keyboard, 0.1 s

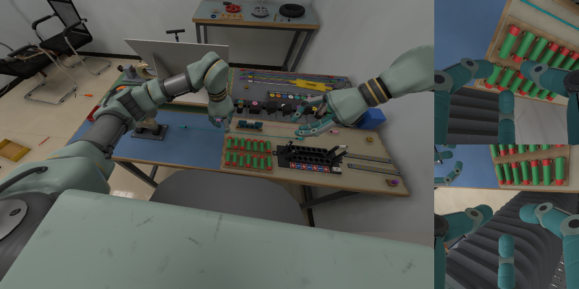R 253 352 276, -56 82 9, 51 43 -75, 33, tips 0 -25 146, 21 12 147, -21 12 147. L 30 475 376, 18 98 -3, 68 -11 73, 33, tips 0 25 147, 21 -12 147, -21 -12 146. Base. Camera 615, 0 86 51, 100 0 0

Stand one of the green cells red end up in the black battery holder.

R> d6 f3 w2 i3 q4 j1 L> d7 f7 s1 q1
